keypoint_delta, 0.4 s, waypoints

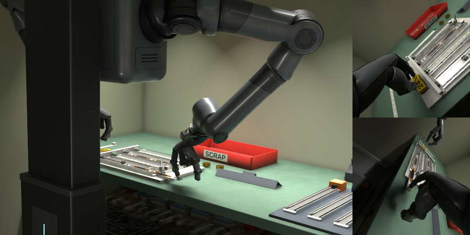R 45 423 1521, 15 99 6, -61 5 79, 45, tips 17 4 122, 27 86 124, 6 44 74, -13 40 67. L -265 384 1839, 1 100 0, -78 1 -62, 14, tips 17 -32 123, 25 -63 124, 6 -62 125, -13 -40 65. Base. Camera 1331, 0 16 99, 100 -2 0

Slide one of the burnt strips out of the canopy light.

R550504458499498500505500493t500500500i500497500m500500499r500500500 L501495500497500497504500502t500501500i500499500r500500502 B500500500
